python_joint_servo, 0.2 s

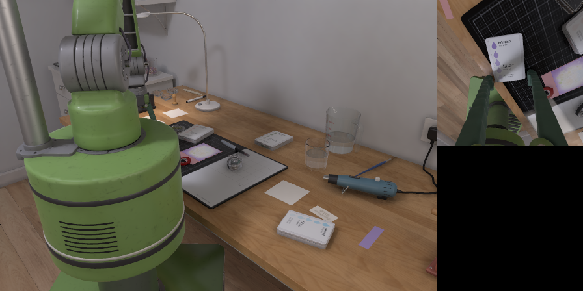R joints -6 44 126 -7 16 -11, 462 31 776, -10 -5 -99, 41 -91 0, 108. Torso joints 10. Camera -719 -315 1385, 90 6 -44, 6 -100 -2
arm.servo_j([-0.107, 0.773, 2.195, -0.129, 0.276, -0.188])
arm.gripper.move(0.108)
torso.move(0.010)

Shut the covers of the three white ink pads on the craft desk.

arm.servo_j([-0.107, 0.744, 2.204, -0.121, 0.295, -0.197])
